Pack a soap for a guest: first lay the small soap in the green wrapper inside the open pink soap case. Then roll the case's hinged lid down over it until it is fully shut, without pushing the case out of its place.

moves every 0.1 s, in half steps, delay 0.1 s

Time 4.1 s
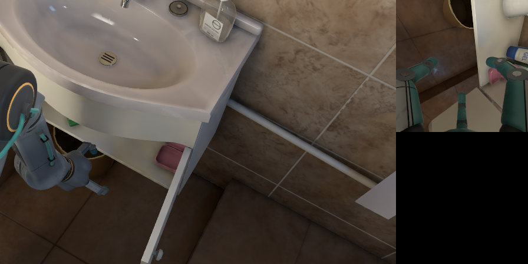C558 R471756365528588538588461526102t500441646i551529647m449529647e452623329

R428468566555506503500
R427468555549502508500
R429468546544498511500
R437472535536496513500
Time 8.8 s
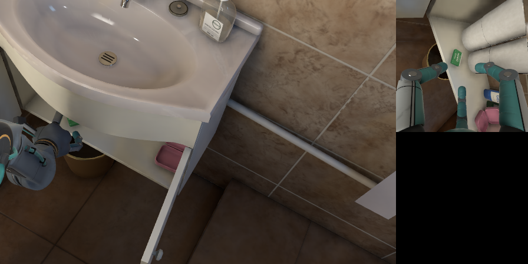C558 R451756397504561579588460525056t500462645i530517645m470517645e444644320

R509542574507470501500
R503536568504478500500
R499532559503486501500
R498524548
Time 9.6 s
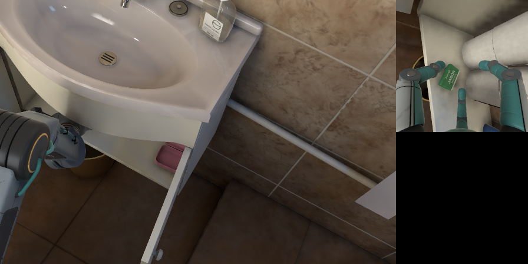C558 R452767417487557581581459541073t500455646i539522647m461522647e451661331

hold
hold
R500502500502500499500t500505500i495498500m504498500
R501506502506498499500
R502510504510498502500t500505500i495498500m504498500
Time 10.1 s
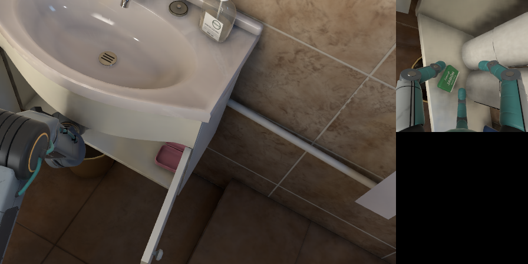C558 R451768417488557581582459541072t500456647i538522647m462522647e451662332

R501510506512498501500t500503499i496497499m504497499
R501512506513500503500t500512497i485491496m515491496
R500512504510500502500t500504499i495497499m505497499
R501512502507500501500t500498501i503502501m498502501
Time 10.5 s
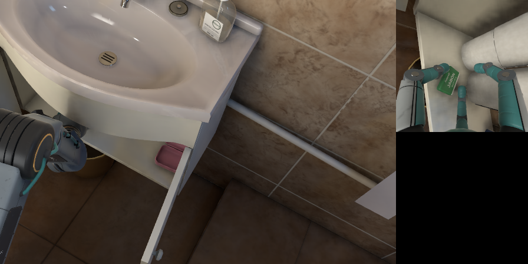C558 R451770418486552585581457539048t500467645i527516645m472516645e452665333

R501512502i507504502
R500514500
R500514500
R500512500m499500500
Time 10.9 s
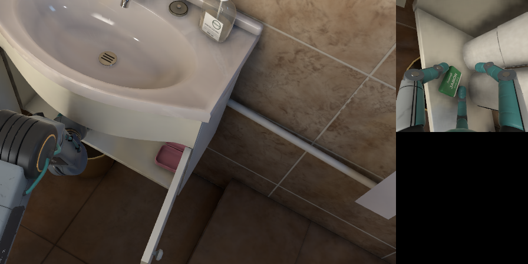C558 R452772419486550586582457538058t500463646i532519646m468519646e453668335

R500512500
R500498500
R502496499
Rt500498501
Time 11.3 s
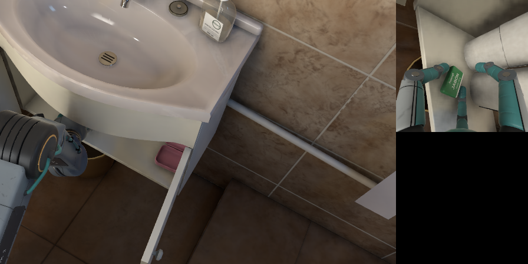C558 R451773419486549586582457538058t500464646i532519647m468519646e453670336

Rt500498501
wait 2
Rt500502500i498499500m502499500
Rt500512500i490494500m510494500
Rt500513500i490494500
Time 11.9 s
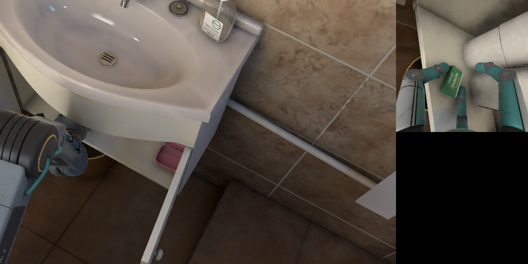C558 R452773419486550586582457538057t500464647i531518647m468518646e453669335

Rt500513500i490494500m510494500
Rt500500499i496497500m499500500
Rt500499499i496497500m499500499
Rt500507498i497498499m506495498
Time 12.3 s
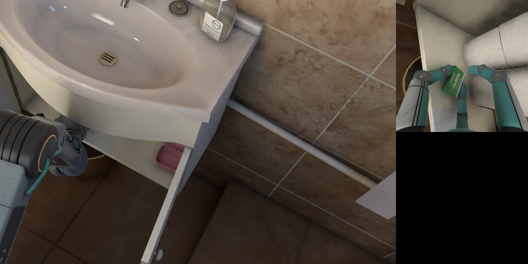C558 R452773419486550586582456538039t500473648i521512647m474516648e453669335

Rt500512497i492496496m512492496
Rt500515495i488493493m517490493
R499498498i490495495m516488493
Rm514486494
